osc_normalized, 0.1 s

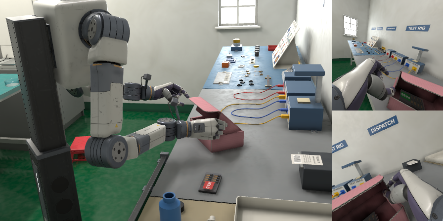R 477 -236 98, 91 17 -38, 30 -90 32, 0, tips 18 43 122, 16 59 126, 7 45 63, -10 43 56, -22 41 51. L 464 -3 145, 57 -61 -55, -82 -48 -32, 24, tips 15 -20 124, 15 -75 125, 6 -43 74, -10 -40 66, -21 -39 59. Base. Camera -353 -1232 657, 48 81 -35, 85 -53 -6

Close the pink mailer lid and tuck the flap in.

[0.000, 0.000, 0.000, 0.000, 0.000, 0.000, 1.00, -0.008, 0.003, -0.001, 0.000, 0.000, 0.000, 0.000, 0.000, 0.000, 0.000, 0.000, 0.000, 0.000, 0.000, 0.000, -0.002, -0.085, 0.083, 0.093, 0.066, -0.117, 0.49, 0.000, 0.000, 0.000, 0.000, 0.000, 0.000, 0.000, 0.000, 0.000, 0.000, 0.000, 0.000, 0.000, 0.000, 0.000, 0.000, 0.000, 0.000]
